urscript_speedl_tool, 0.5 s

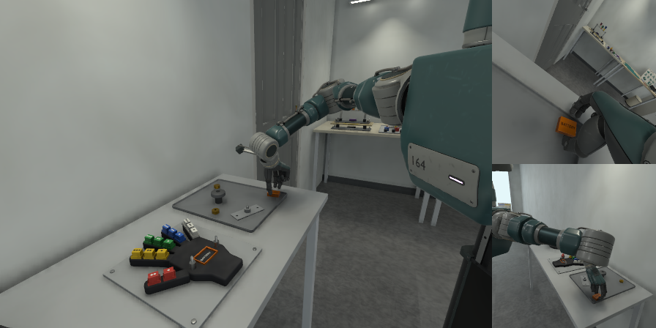R 93 373 826, 2 100 3, 51 -4 86, 45, tips 15 17 124, 24 77 125, 6 77 125, -10 40 67, -22 39 60. Base. Camera 407, -1 31 95, 100 3 0

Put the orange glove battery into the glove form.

speedl(in_tool([0.000, -0.014, 0.009, 0.00, 0.00, 0.00]), a=5)
rq_move(135)
set_thumb([0.000, 0.000, 0.000])
set_index([0.000, 0.000, 0.000])
set_middle([0.000, 0.000, 0.000])
set_ring([0.000, 0.000, 0.000])
set_little([0.000, 0.000, 0.000])
set_base([0.000, 0.000, 0.000])
